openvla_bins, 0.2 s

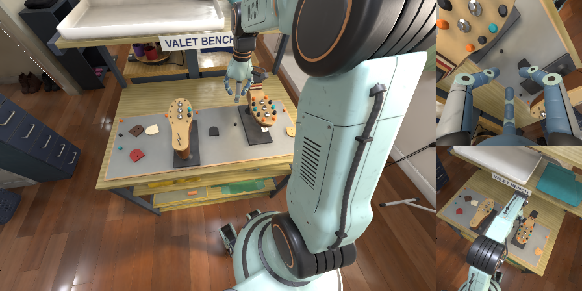R 75 -205 636, 0 54 84, -90 36 -23, 40, tips 0 -28 147, 24 14 147, -24 14 146. Base. Camera 661, 0 -54 -84

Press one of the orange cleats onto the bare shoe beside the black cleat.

169 117 132 128 135 139 71 128 128 128 128 128 128 128 128 128 128 128 128
